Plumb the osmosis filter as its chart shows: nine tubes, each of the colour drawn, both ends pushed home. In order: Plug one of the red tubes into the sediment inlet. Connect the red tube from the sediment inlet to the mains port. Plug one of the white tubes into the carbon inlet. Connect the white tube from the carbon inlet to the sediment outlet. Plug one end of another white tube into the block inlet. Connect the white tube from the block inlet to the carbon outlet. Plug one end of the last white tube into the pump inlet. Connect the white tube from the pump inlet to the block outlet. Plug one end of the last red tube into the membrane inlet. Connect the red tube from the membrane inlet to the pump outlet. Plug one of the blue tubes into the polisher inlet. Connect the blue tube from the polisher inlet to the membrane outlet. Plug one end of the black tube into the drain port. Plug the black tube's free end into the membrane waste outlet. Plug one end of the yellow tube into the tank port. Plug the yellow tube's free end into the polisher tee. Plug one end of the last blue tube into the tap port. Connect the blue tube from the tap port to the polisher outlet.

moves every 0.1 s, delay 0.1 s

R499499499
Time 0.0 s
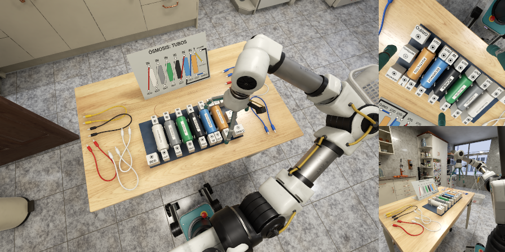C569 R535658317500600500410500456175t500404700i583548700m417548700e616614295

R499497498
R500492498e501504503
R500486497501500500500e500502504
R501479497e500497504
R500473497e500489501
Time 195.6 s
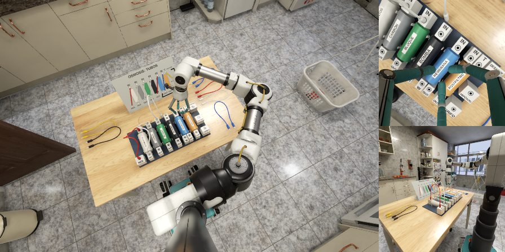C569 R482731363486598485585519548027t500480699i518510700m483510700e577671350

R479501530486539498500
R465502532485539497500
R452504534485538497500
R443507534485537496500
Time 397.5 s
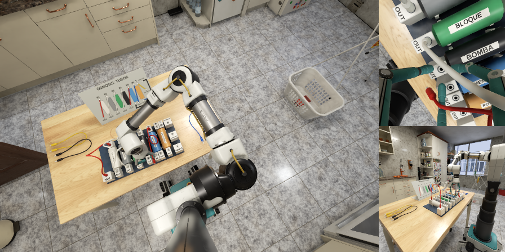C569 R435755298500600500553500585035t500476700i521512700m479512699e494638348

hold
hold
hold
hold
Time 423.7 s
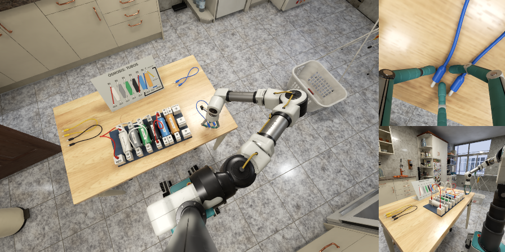C569 R533777358500600500593500538028t500480699i518511699m482511699e604658333

Rt500505500i497498500m503498500
Rt500505500i497498500m503498500
Rt500501500i497498500m503497500
Rt500502500i499499500m501499500
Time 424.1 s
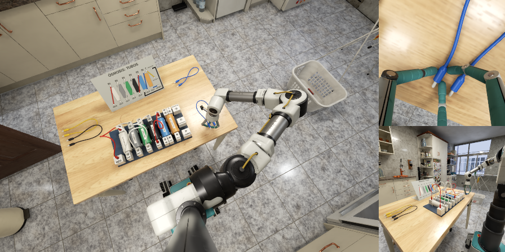C569 R533777358499600500593501538021t500484700i515509699m484510699e605658333

R501501499t500508497i492495497m508495497
Rt500515495i485491494m515491494
Rt500518493i481488491m519488492
Ri484487493m513489495
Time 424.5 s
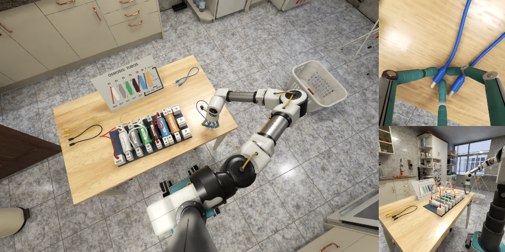C569 R533778358499600500593501538015t500486699i511509699m489508698e605658333

Ri486485493m507490496
Ri487484493m505490497
Rm505489497
Ri488483494
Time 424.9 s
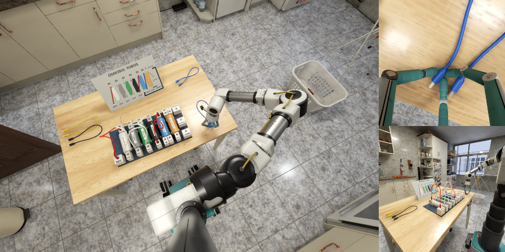C569 R533778358499600500593501538011t500486699i509509698m494507697e605658333

hold
Rt500509497i494491497m503494498
Rt500501500i500500499m500501500
R500499498t500501500
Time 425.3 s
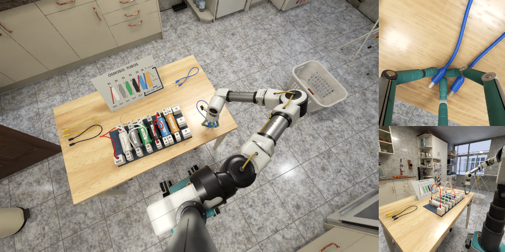C569 R533778358499600500593501538011t500485699i509508698m493507697e605658333

R500498496t500501500
R500497496i499499500m500498500
Rt500501500
Ri498498500
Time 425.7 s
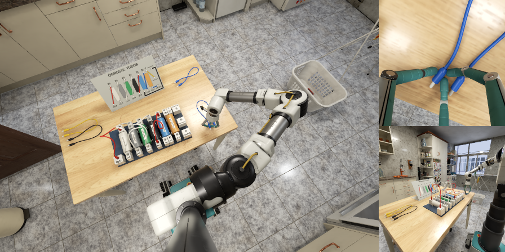C569 R533777357500600500593500538014t500484699i510510698m493509697e605658332

Rt500502499
Ri498498499m500498499
Ri498498499
Rt500503499m501497499
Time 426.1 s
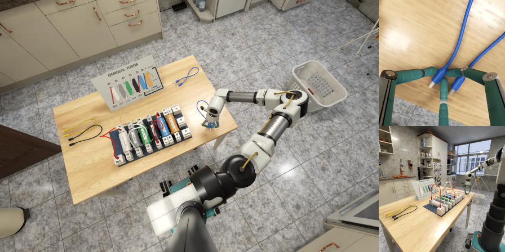C569 R533777357500600500593500538014t500484699i510509698m493508697e605658332

Ri498497499
Rt500500499i501499499m498499500
Rt500493499i508502499m489503501
Rt500492500i511503500m485504502
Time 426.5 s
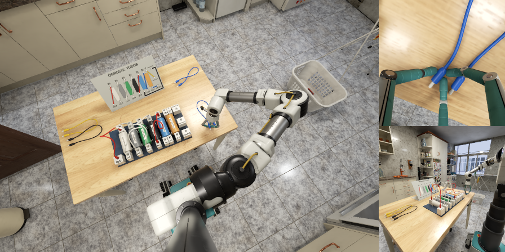C569 R533777357500600500593500538014t500483699i510509698m493508697e605658332

Rt500492501i510503502m486504503
R499498498t500497501i505502502m494502502
R499496498t500500501m499501501
R499494498
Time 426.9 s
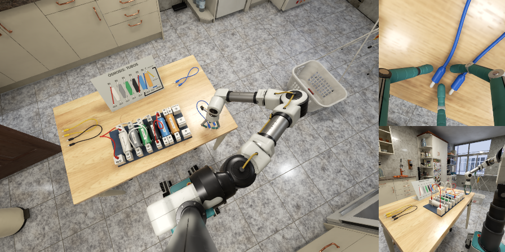C569 R533777357500600500593500538037t500475699i521512699m478512699e605658332

hold
hold
R500498499
hold
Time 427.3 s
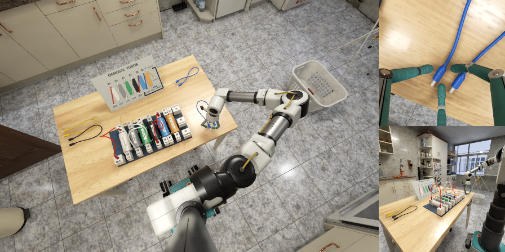C569 R533776356500600500593500538036t500476700i521512699m478512700e605657332

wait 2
R500501498500501500500
R501503496500503500500
R501505496
R501504497
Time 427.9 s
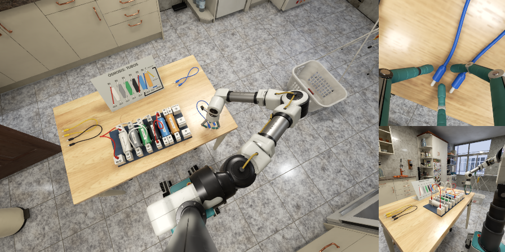C569 R533777356500600500593500536036t500476700i521512699m478512700e605657332

R500502498
hold
Rt500505500i496498500m504498500
hold
Rt500506500i496498500
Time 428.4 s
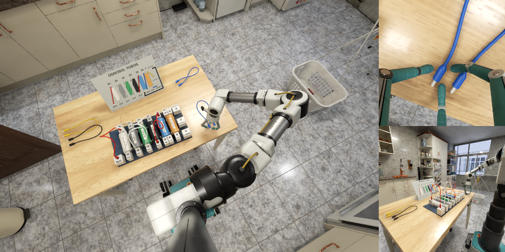C569 R533777356500600500594500535035t500476700i521512699m479512699e605658332

Rt500506500i496498500m504498500
Ri496498500m504498500
Rt500506500i496498500m504498500
Rt500506500i496497500m504498500
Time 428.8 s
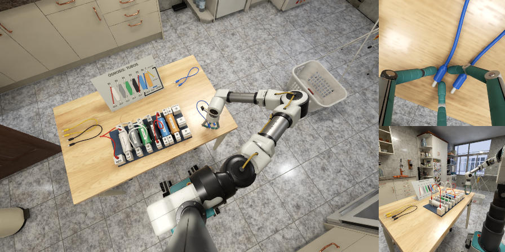C569 R533777356499600500594501535022t500483700i515509699m484509699e606658332

Rt500502499i499499499m501499499
Rt500507497i492494497m509494497
Rt500514494i485490493m516489493
Rt500518494i481488492m520487492
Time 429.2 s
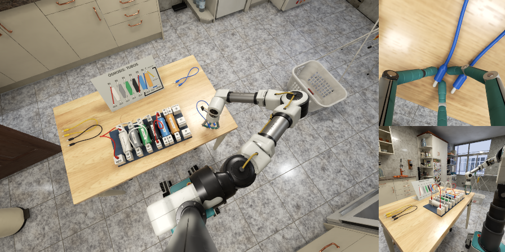C569 R533777356499600500594501535019t500485699i513508699m485509699e606658332

Rt500517494i486490494m517487492
Rt500515495i495491497m512487494
Rt500516494i496488497m506487496
Rt500517494i497487497
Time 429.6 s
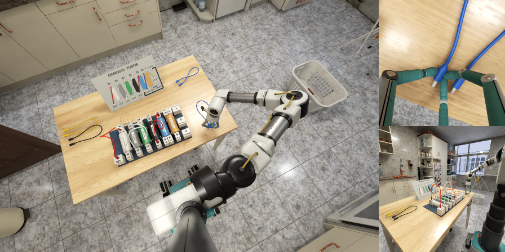C569 R534778356499600500594501535009t500485699i504507696m494508697e606658332

Rm505486496
Ri497487497m505486496
hold
Ri498486497m504485496
R499491499
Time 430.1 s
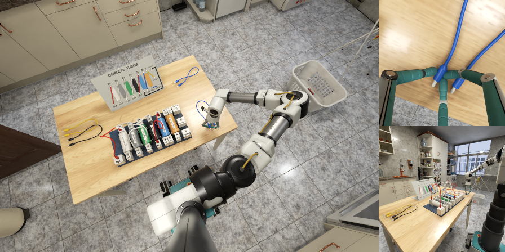C569 R534778356499600500594500535009t500485699i504507696m493507697e606658332

R499482499i500486498
R499471500m503486496
R499463500
R498454500t500519493i501487498m502486497
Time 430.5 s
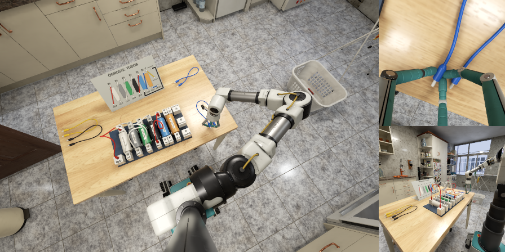C569 R534772356499600500593500536009t500484699i505505697m493506697e607657330

R497447500
R496438501500499500500
R496430503
R495424505
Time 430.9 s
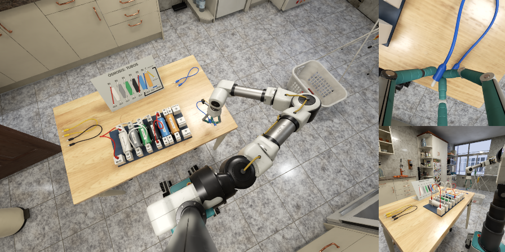C569 R533754357499600500593501536009t500483699i505505697m493505697e611654326

R494420506500498499500
R491418508
R489418509500497499500e494481505
R486419512500497500500e488477511
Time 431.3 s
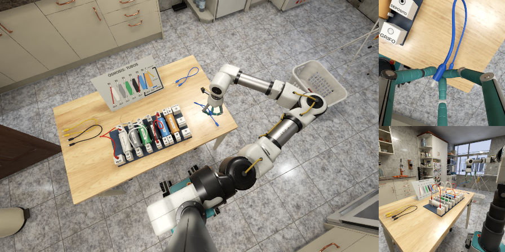C569 R531728359500600501593500538009t500483699i505505697m493505697e612650324

R483420515500496500500
R479424519500495500500t500521492i501487498m501486497
R474427522500494500500
R468433526500494499500
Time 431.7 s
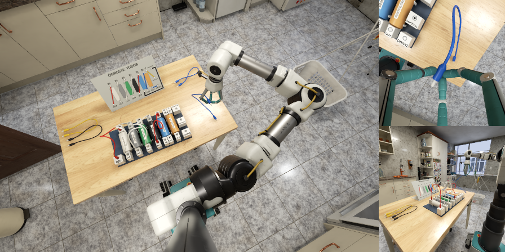C569 R525701365499600500591501542009t500483699i505505697m493505697e607642329

R462439529500493499500e459468528
R455447532500492500500e453467528
R450455533500491500500
R448463532501491500500
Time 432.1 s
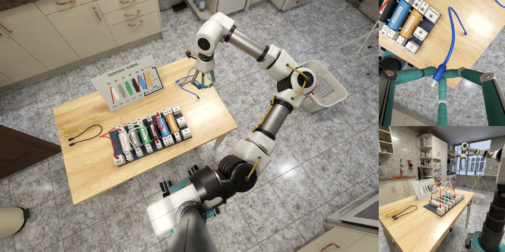C569 R513682375500600500587501550009t500483699i505505697m493505697e593631339

R447471531501491500500
R450479528501492500500
R454486524501493500500
R460491519501494500500
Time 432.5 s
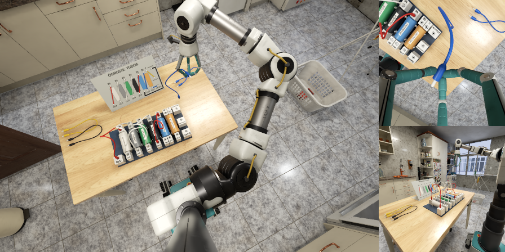C569 R496672386500600499582500558009t500483699i505505697m493505697e575623347

R467494515501495501500
R475496510501496501500
R482498506
R489498502
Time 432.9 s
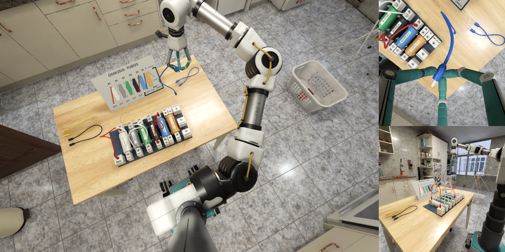C569 R486671392500600499578501563009t500483699i505505697m493505697e562621351

R495498500501499500500
hold
hold
hold
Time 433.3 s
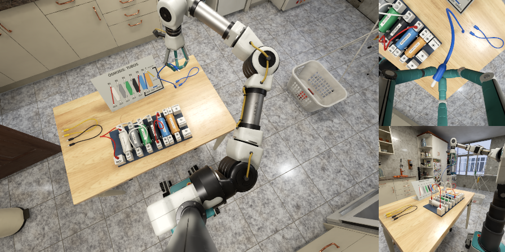C569 R484671392500600500577500563009t500483699i505505697m493505697e560621352

R499499498m500487498
hold
B498498500
B492490500
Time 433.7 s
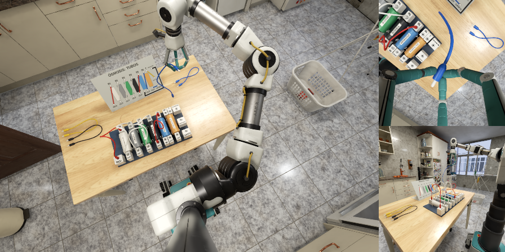C569 R484671392500600500577500563009t500483699i505505697m493506697e560621352

B482478499
B473466499
B467458499
B466456499
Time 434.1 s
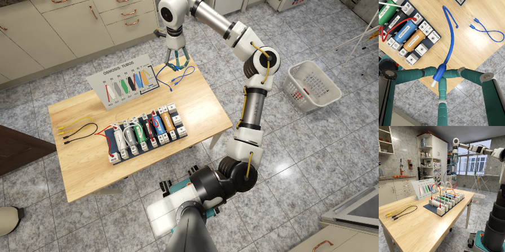C569 R486671393501600500577499564009t500483699i505505697m493506697e562621354

B469461499
B476472499
B486486499
hold
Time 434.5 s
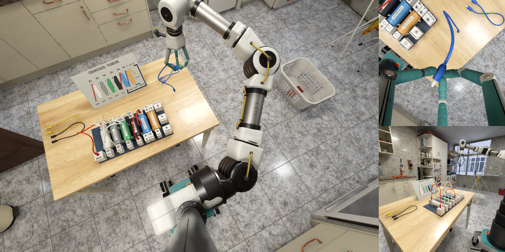C569 R481671392499600500577501563009t500483699i505505697m493506697e555621351

hold
hold
hold
hold
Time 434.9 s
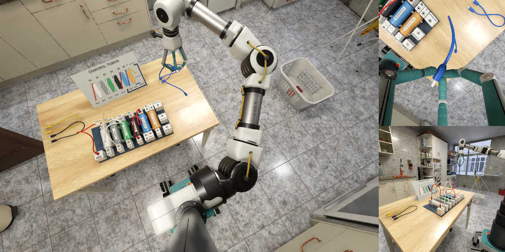C569 R482671391500600500577499564009t500483699i505505697m493506697e558620352

hold
hold
hold
hold
